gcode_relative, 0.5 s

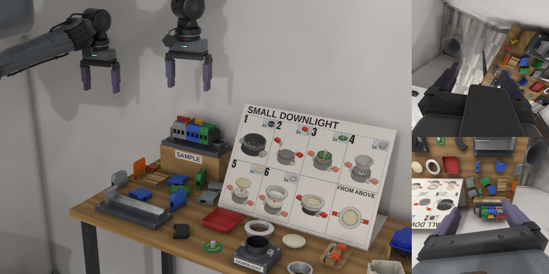R 364 -392 336, 0 0 -100, 0 100 0, 94. L 460 -54 268, 0 0 -100, 0 -100 0, 94. Base. Camera -896 -923 707, 87 33 -36, 36 -93 0

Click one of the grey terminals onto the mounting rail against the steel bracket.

M100 (base) 26.4 -20.7 9.3
